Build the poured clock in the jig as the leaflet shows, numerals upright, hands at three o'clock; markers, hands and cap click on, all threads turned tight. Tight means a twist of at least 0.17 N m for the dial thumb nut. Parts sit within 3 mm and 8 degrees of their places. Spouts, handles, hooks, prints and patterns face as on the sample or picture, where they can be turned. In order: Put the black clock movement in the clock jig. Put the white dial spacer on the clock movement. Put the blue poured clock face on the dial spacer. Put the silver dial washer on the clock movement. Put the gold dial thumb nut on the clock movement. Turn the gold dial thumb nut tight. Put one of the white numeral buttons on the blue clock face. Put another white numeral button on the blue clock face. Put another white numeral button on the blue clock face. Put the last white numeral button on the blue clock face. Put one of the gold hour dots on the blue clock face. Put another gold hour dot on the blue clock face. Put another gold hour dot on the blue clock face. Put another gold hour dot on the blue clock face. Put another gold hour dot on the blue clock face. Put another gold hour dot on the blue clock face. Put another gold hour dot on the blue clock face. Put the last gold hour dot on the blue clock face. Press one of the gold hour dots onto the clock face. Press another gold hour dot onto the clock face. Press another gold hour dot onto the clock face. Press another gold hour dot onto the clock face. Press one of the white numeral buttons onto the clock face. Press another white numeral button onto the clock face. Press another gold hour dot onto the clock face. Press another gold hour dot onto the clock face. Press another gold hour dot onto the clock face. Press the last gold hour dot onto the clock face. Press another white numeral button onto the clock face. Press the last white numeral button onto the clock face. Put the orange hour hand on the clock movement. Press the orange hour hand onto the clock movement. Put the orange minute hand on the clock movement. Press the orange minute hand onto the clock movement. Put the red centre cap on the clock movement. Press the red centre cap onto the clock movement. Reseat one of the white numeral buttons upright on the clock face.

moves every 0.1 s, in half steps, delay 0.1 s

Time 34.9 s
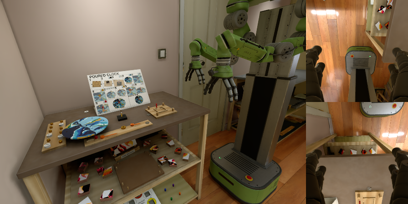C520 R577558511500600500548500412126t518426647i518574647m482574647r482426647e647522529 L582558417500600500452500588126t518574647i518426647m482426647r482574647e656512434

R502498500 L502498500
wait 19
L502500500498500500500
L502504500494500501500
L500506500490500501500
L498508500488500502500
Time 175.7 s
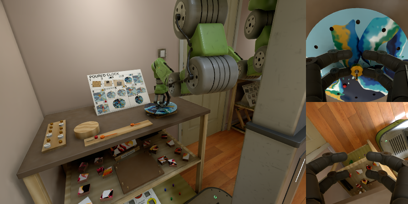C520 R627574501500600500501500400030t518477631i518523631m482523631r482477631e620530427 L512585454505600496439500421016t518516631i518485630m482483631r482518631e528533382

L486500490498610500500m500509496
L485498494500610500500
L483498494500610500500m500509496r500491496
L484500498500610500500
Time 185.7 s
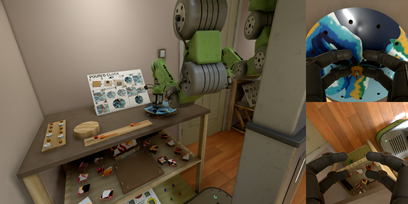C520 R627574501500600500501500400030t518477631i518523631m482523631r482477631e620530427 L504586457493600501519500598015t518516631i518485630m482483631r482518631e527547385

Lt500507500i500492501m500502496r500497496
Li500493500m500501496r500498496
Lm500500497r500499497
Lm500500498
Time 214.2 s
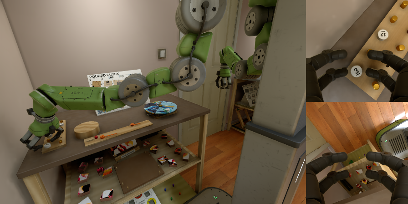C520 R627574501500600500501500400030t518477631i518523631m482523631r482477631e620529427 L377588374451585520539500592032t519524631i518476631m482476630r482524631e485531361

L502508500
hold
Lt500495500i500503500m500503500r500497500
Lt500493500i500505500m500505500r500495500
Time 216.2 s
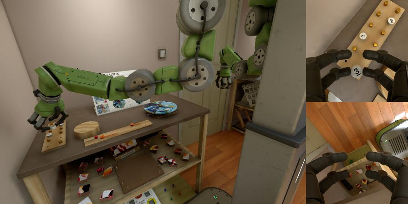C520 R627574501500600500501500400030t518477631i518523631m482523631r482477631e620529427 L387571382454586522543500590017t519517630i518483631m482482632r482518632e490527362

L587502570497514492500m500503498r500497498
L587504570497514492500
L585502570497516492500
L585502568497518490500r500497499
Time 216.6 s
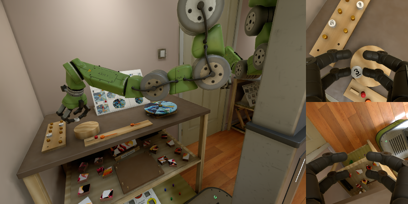C520 R627574501500600500501500400030t518477631i518523631m482523631r482477631e620529427 L405571397461589524553501585017t518517630i518483631m482483631r482518631e503529366

L587502568495520491500
L587502570495520491500r500496499e536504509
L585502570495520491500e530512510
L585502570495522491500m500503498r500496498
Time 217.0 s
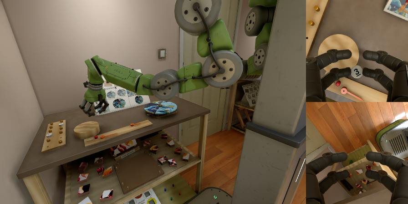C520 R627574501500600500501500400030t518477631i518523631m482523631r482477631e620530427 L424571413469592525564501577017t518517630i518483631m482483631r482517631e512529368

L585500570495522491500
L587500570495524491500m500504498r500496498
L587500568493524491500
L587500568493526493500
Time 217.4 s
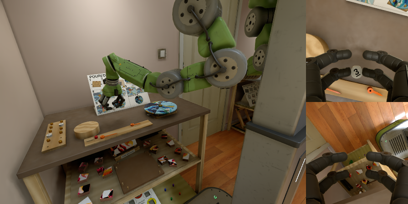C520 R627574501500600500501500400030t518477631i518523631m482523631r482477631e620530427 L442571428478595524576501565017t518517630i518483631m482482630r482517631e518530370

L585500570493526493500
L587498568493526493500m500505499
L589500566493526493500
L590498561495524495500r500496498
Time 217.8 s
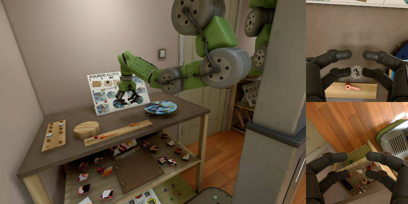C520 R627574501500600500501500400030t518477631i518523631m482523631r482477631e620530427 L461571443487597522587501550017t518517630i518483631m482483631r482517631e520527374

L593498557500524498500
L596500550504526499500m500505498
L598500544508526501500
L601498538512526502500
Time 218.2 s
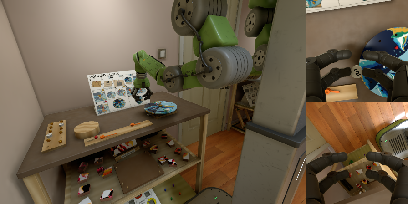C520 R627574501500600500501500400030t518477631i518523631m482523631r482477631e620530427 L482571456491597523595501532017t518517630i518483631m482483631r482517631e524526376

L602500533514526502500
L603502527518526501500
L605502523522524501500r500495498
L606502521524524500500m500506497
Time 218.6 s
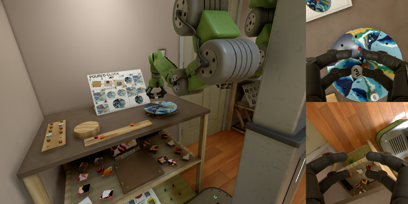C520 R627574501500600500501500400030t518477631i518523631m482523631r482477631e620530427 L504571463494593536599501514017t518517630i518483631m482483631r482517631e530529370

L602504519524524500500
L585516514520520499500
L562528509516516498500
L535534505510510499500
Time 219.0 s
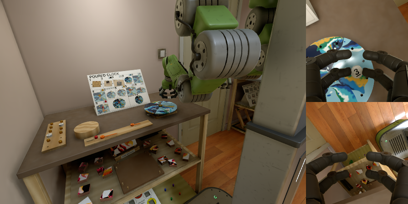C520 R627574501500600500501500400030t518477631i518523631m482523631r482477631e620530427 L523573467500587549600501500017t518517630i518483631m482483631r482517631e533533362

L514532502
L502518500
hold
hold
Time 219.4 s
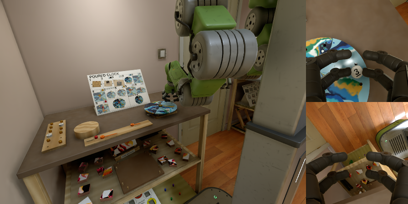C520 R627574501500600500501500400030t518477631i518523631m482523631r482477631e620530427 L528579469502585552600500495017t518517630i518483631m482483631r482517631e534535360

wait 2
Lm500506497r500494498
L499500496
hold
L499500496
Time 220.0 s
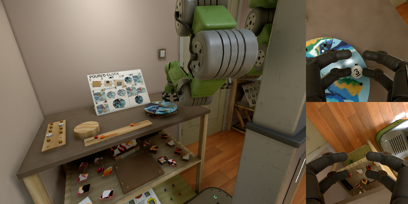C520 R627574501500600500501500400030t518477631i518523631m482523631r482477631e620530427 L527579469502585552600500495017t518517630i518483631m482483631r482517631e534535359

hold
hold
L499504506
L498510514502500500500
L498512514
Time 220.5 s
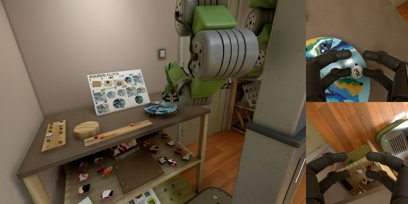C520 R627574501500600500501500400030t518477631i518523631m482523631r482477631e620530427 L527579469502585552600500495017t518517630i518483631m482483630r482517631e534536360

L499514508500498500500r500494497
L501512504
L502512498
hold
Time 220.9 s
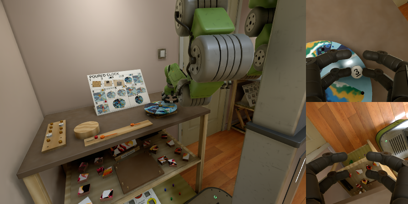C520 R627574502500600500501500400030t518477631i518523631m482523631r482477631e620530427 L527582472502585553600500496017t518517630i518483631m482483630r482517631e533537362

hold
L500500498
hold
Lt500503500i500497500m500503498r500497498
Lt500507500i500493500m500498498r500502498
Lm500496498r500503498
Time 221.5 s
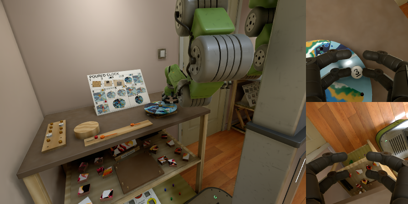C520 R627574501500600500501500400030t518477631i518523631m482523631r482477631e620530427 L527583472502585553600500496018t518517630i518483631m482483630r482517630e533537362

Lm500496499r500504499
Lm500495500r500504500
Lm500496501r500504501
Lm500497502r500503502
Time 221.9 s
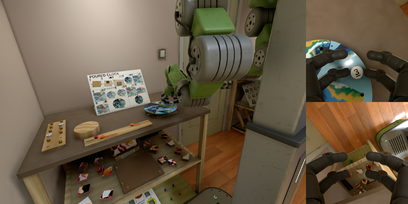C520 R627574501500600500501500400030t518477631i518523631m482523631r482477631e620530427 L527584472502585553600500496031t518523630i518477631m482479629r482521629e533537362

hold
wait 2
Lt500494500i500506499m500505500r500495500
hold
Li500505500m500505500r500495500
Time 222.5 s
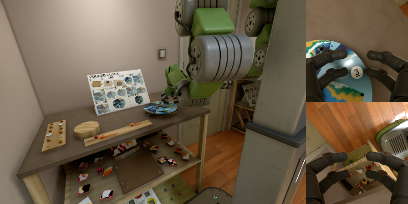C520 R627574501500600500501500400030t518477631i518523631m482523631r482477631e620530427 L527583472502585553600500496030t518523630i518477631m482477631r482523631e533537362

Lt500498500i500504500m500504500r500496500
Lt500501499i500503499m500503499r500497499
Lt500494496i500513493m500513493r500487493
Lt500488492i500521486m500522486r500478486
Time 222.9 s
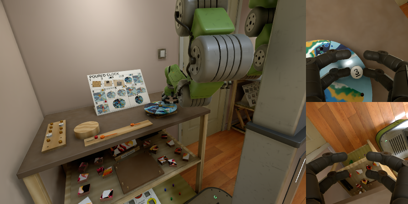C520 R627574501500600500501500400030t518477631i518523631m482523631r482477631e620530427 L527583472502585553600500496019t518518630i518483630m482482631r482518631e533537362

Lt500486492i500521486m500523485r500476485
L500498498500496500500t500494497i500509495m500519489r500480488
L497498496500488500500t500507506i500487509m500500502r500500502
L497498496502488500500
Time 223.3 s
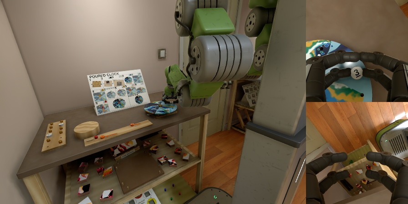C520 R627574501500600500501500400030t518477631i518523631m482523631r482477631e620530427 L527583472501585553600500498000t518510625i518497622m482483629r482517629e533537362

hold
L500500498500498500500
hold
Li500499500r500498499
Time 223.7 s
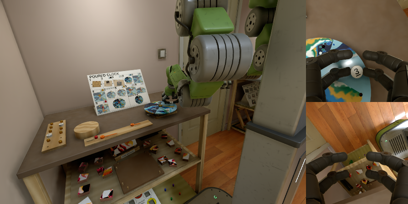C520 R627574501500600500501500400030t518477631i518523631m482523631r482477631e620530427 L527583472498585553600500503016t518516631i518485631m482482631r482518632e533537362

Lm500502499
Lt501505500i500495500m500497499r500503499
Lt501507500i500492500m500493499r500507499
Lm500492499r500508499
Lm500495500r500506500
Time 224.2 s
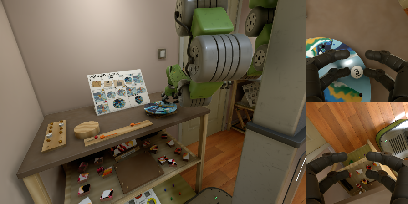C520 R627574501500600500501500400030t518477631i518523631m482523631r482477631e620530427 L527583472498585553600500503027t519522631i518479631m482479630r482521630e533537362

Lm500498500r500502500
hold
Lm500501500r500499500
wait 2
L502486498
L497472496
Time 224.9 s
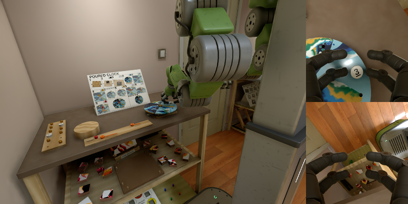C520 R627574501500600500501500400030t518477631i518523631m482523631r482477631e620530427 L527583472498585553600500503032t519524631i518476631m482476630r482524630e533537362

L481464493500496500500
Re500498500 L458466490500490500500e498504502
L429480484500482500500e498508502
L406494478498476500500e498504500
